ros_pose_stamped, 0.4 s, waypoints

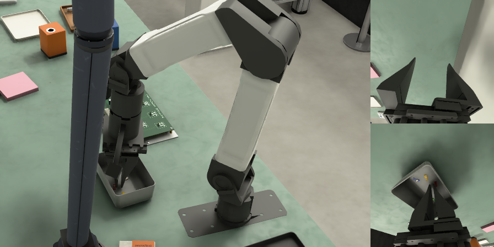R 178 -114 868, 4 7 -100, 26 96 7, 7. L 399 297 962, -6 -1 -100, 2 100 -1, 75. Camera -560 86 1640, 71 -31 -63, -34 -94 8
right_pose: {position: {x: 0.1781, y: -0.1138, z: 0.8679}, orientation: {x: 0.130, y: 0.991, z: 0.035, w: 0.016}}
right_gripper: {position: 0.0065}
left_pose: {position: {x: 0.3987, y: 0.2967, z: 0.9623}, orientation: {x: -0.012, y: -1.000, z: 0.003, w: 0.028}}
left_gripper: {position: 0.0750}

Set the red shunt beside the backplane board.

right_pose: {position: {x: 0.1849, y: -0.1075, z: 0.8732}, orientation: {x: 0.132, y: 0.991, z: 0.005, w: 0.010}}
right_gripper: {position: 0.0110}
